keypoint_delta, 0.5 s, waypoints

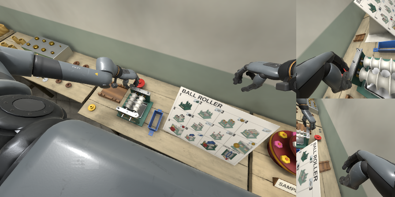R 374 398 291, 1 100 0, -29 0 96, 21, tips 17 28 123, 25 66 125, 6 65 125, -13 40 67. L -98 604 436, -1 100 1, -88 0 -47, 29, tips 15 -22 123, 25 -67 125, 6 -68 125, -13 -42 57. Base. Head 22 60. Camera 1546, 0 87 50, 100 0 0

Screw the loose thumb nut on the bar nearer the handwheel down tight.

R500500500501500496499500504t500500500i500500500m500500500r500500500 L500500500498500495502500506t502500500i501496499m500497500r500502509 B500500500
